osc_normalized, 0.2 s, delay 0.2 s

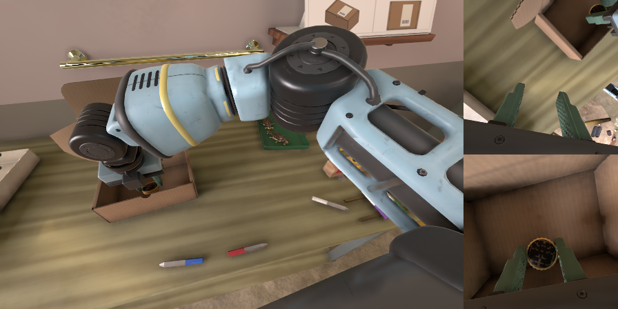R 530 111 61, 21 1 -98, 2 -100 0, 40. L 540 330 213, 0 -17 -99, -86 -51 9, 45. Base. Head -17 46. Camera 227 -23 430, 66 -20 -72, -29 -96 0

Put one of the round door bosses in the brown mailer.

[0.000, 0.001, -0.084, 0.000, 0.000, 0.000, 0.52, 0.000, 0.000, 0.000, 0.000, 0.000, 0.000, 0.19, 0.000, 0.000, 0.000, 0.000, 0.000]
